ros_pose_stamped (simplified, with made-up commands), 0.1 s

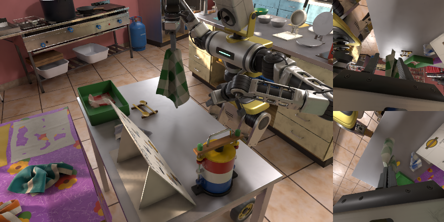R 316 -123 370, 0 0 -100, 72 70 0, 2. L 298 155 208, -13 -69 -71, 98 -18 0, 51. Base. Camera 920 800 757, -43 -71 -56, -84 53 -4
right_pose: {position: {x: 0.3156, y: -0.1232, z: 0.3696}, orientation: {x: -0.389, y: -0.921, z: 0.000, w: 0.001}}
right_gripper: {position: 0.0019}
left_pose: {position: {x: 0.2984, y: 0.1545, z: 0.2076}, orientation: {x: 0.711, y: 0.591, z: -0.294, w: 0.244}}
left_gripper: {position: 0.0508}
base: {forward: 0.0000, left: 0.0000, turn_left: 0.000}

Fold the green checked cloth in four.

right_pose: {position: {x: 0.3156, y: -0.1232, z: 0.3697}, orientation: {x: -0.389, y: -0.921, z: 0.000, w: 0.001}}
right_gripper: {position: 0.0000}
